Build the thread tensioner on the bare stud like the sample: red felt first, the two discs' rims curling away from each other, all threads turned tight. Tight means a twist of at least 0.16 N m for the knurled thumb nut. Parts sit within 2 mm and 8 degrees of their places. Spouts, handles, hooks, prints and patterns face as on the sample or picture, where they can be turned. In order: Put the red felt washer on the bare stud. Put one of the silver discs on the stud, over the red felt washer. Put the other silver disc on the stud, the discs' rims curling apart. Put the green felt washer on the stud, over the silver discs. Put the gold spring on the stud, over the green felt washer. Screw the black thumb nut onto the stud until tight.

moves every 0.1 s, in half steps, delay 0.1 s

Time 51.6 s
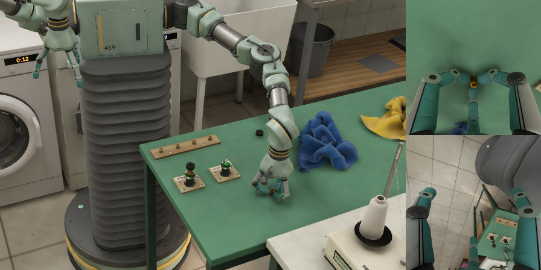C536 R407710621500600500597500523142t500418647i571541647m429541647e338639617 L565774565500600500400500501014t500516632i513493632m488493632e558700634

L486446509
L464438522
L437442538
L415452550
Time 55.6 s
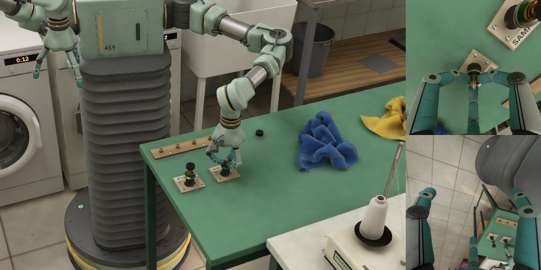C536 R407710621500600500597500523142t500418647i571541647m429541647e338639617 L531763584501600500400501500014t500516632i513493632m488493632e567692644

Lt500502500i502499500m498499500
Lt500504500i503498500m497498500
Lt500504500i504498500m497498500
Li504498500m496497500
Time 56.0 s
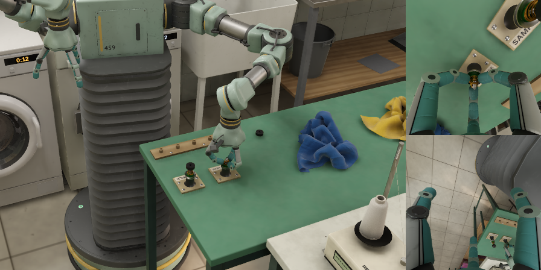C536 R407710621500600500597500523142t500418647i571541647m429541647e338639617 L531763584501600500400501500018t500518632i514492632m486492632e567692644

hold
L500496503t500501501i503498501m497498501
L500484503500494500500t500506501i506496501m494496501
L500468506500486500500
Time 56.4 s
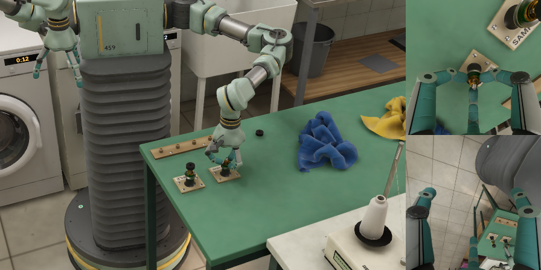C536 R407710621500600500597500523142t500418647i571541647m429541647e338639617 L531763584501600500400501500027t500522632i518489632m482489632e567691644

L511458526500474500500
L527462556500464500500m498499500
L546478587500458500500
L554498604500458500500
